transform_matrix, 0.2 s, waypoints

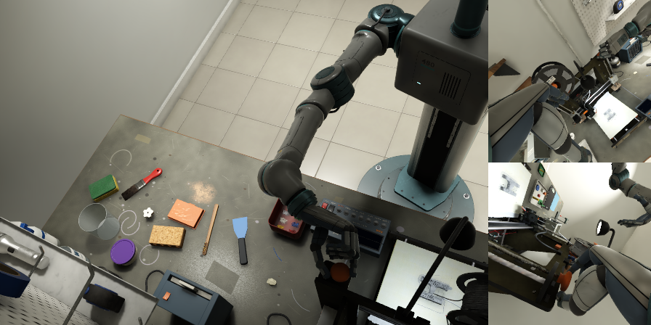R 728 125 1223, 72 65 -26, -66 75 5, 18, tips 16 20 122, 15 71 123, 6 36 87, -9 31 78, -18 32 70. L 398 301 1366, 0 0 -100, -99 -17 0, 93, tips 15 10 122, 21 -103 119, 4 -105 123, -13 -106 119, -28 -102 98. Camera 899 263 2063, -24 -46 -85, -66 72 -21
right matrix: -0.229 -0.660 0.716 0.728 -0.134 0.750 0.648 0.125 -0.964 0.052 -0.260 1.223; gripper: 0.018; thumb: 0.016 0.020 0.122; index: 0.015 0.071 0.123; middle: 0.006 0.036 0.087; ring: -0.009 0.031 0.078; little: -0.018 0.032 0.070
left matrix: 0.170 -0.986 0.000 0.398 -0.986 -0.170 0.000 0.301 0.000 0.000 -1.000 1.366; gripper: 0.093; thumb: 0.015 0.010 0.122; index: 0.021 -0.103 0.119; middle: 0.004 -0.105 0.123; ring: -0.013 -0.106 0.119; little: -0.028 -0.102 0.098

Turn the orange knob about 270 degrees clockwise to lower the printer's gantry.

right matrix: -0.229 -0.660 0.715 0.727 -0.134 0.749 0.649 0.126 -0.964 0.053 -0.259 1.222; gripper: 0.014; thumb: 0.016 0.024 0.122; index: 0.015 0.069 0.123
